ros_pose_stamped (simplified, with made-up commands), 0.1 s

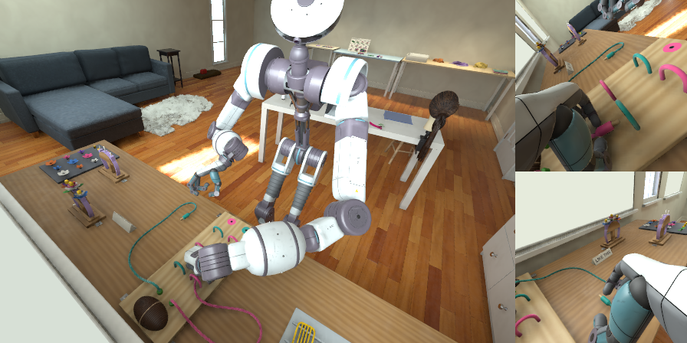R 500 -168 117, 53 30 -79, 48 -88 -1, 23, tips 24 28 133, 25 89 135, 9 54 93. L 722 34 20, 0 0 -100, 12 99 0, 11, tips 24 -36 133, 26 -80 135, 9 -54 93. Base. Camera 1014 422 813, -69 -43 -59, -57 82 5
right_pose: {position: {x: 0.5002, y: -0.1677, z: 0.1174}, orientation: {x: -0.917, y: -0.232, z: -0.312, w: 0.082}}
right_gripper: {position: 0.0230}
right_thumb: {thumb_x: 0.0239, thumb_y: 0.0281, thumb_z: 0.1327}
right_index: {index_x: 0.0249, index_y: 0.0887, index_z: 0.1347}
right_middle: {middle_x: 0.0087, middle_y: 0.0544, middle_z: 0.0933}
left_pose: {position: {x: 0.7224, y: 0.0335, z: 0.0203}, orientation: {x: -0.058, y: -0.998, z: -0.001, w: 0.001}}
left_gripper: {position: 0.0107}
left_thumb: {thumb_x: 0.0238, thumb_y: -0.0356, thumb_z: 0.1329}
left_index: {index_x: 0.0260, index_y: -0.0795, index_z: 0.1352}
left_middle: {middle_x: 0.0087, middle_y: -0.0539, middle_z: 0.0930}
base: {forward: 0.0000, left: 0.0000, turn_left: 0.000}

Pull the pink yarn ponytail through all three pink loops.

right_pose: {position: {x: 0.5000, y: -0.1675, z: 0.1177}, orientation: {x: -0.917, y: -0.232, z: -0.312, w: 0.082}}
right_gripper: {position: 0.0233}
right_thumb: {thumb_x: 0.0239, thumb_y: 0.0279, thumb_z: 0.1327}
right_index: {index_x: 0.0250, index_y: 0.0892, index_z: 0.1348}
right_middle: {middle_x: 0.0087, middle_y: 0.0543, middle_z: 0.0936}
left_pose: {position: {x: 0.7228, y: 0.0346, z: 0.0170}, orientation: {x: -0.058, y: -0.998, z: -0.002, w: 0.001}}
left_gripper: {position: 0.0059}
left_thumb: {thumb_x: 0.0238, thumb_y: -0.0387, thumb_z: 0.1329}
left_index: {index_x: 0.0260, index_y: -0.0751, index_z: 0.1350}
left_middle: {middle_x: 0.0087, middle_y: -0.0540, middle_z: 0.0928}
base: {forward: -0.0001, left: 0.0000, turn_left: 0.000}
